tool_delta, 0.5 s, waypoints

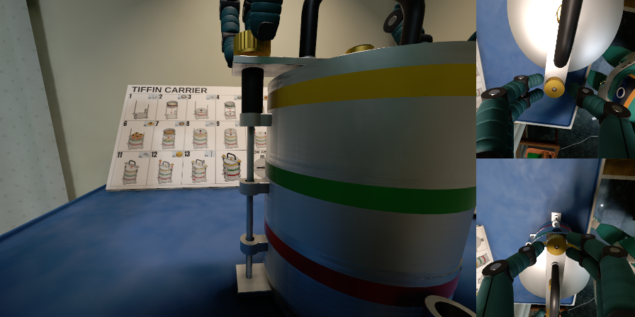R 181 -68 158, -1 100 0, 18 0 -98, 29, tips 0 -24 146, 12 22 147, -12 21 147. L 12 -68 141, 0 100 1, 18 1 -98, 32, tips 0 25 145, 12 -24 146, -12 -24 147. Base. Head 16 11. Camera 153, 0 18 98, 100 0 0

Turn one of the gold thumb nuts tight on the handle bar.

R499500500500500389476t500511497i500491498m500492498 L501499500500500390489t500494500i500505500m500505499 B500500500
